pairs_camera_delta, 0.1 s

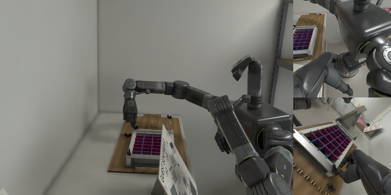R -75 151 1627, -3 97 25, 14 25 -96, 0, tips 12 37 122, 16 59 124, 6 44 73, -10 40 64, -21 39 58. L 347 196 1106, 52 85 3, 13 -4 -99, 96, tips 15 12 123, 21 -106 124, 4 -106 125, -13 -107 122, -28 -104 102. Base. Camera 659, 4 -97 -25

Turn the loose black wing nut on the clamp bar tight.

R: position x=-1 y=+3 z=+3 rotation rx=+0.1 ry=+0.2 rz=-0.2 grip=+13 thumb thumb_x=+3 thumb_y=-10 thumb_z=+2 index index_x=-1 index_y=+7 index_z=+1 middle middle_x=+0 middle_y=+0 middle_z=+1 ring ring_x=+0 ring_y=+0 ring_z=+2 little little_x=+0 little_y=+0 little_z=+1 | L: position x=-1 y=+0 z=+0 rotation rx=-0.1 ry=+0.0 rz=+0.0 | base forward=+0 left=+0 turn_left=+0.0
